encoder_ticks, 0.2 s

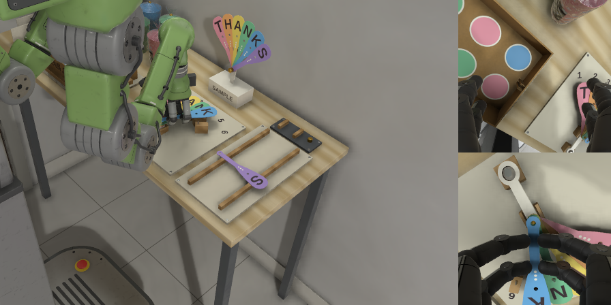R joints -29 -8 35 88 116 152 82, 411 -12 823, 0 0 -100, 44 90 0, 7, tips 18 -12 130, 18 11 131, -18 11 131, -18 -11 131. L joints 10 -27 43 115 119 155 -124, 405 232 912, 28 -3 -96, 59 -78 20, 126, tips 18 74 147, 18 -74 147, -18 -74 147, -18 74 147. Torso joints 696. Base. Camera -287 -766 1671, 57 45 -68, 68 -72 9
1715,1960,2441,3046,3370,3780,2977,7,18,-12,130,18,11,131,-18,11,131,-18,-11,131,2156,1736,2541,3358,3403,3808,635,126,18,74,147,18,-74,147,-18,-74,147,-18,74,147,696,0,0,2048

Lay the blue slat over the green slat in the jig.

1714,1967,2419,3052,3386,3761,2999,0,18,-9,129,18,4,127,-18,3,126,-18,-2,126,2156,1736,2541,3358,3403,3808,635,126,18,74,147,18,-74,147,-18,-74,147,-18,74,147,696,0,0,2048
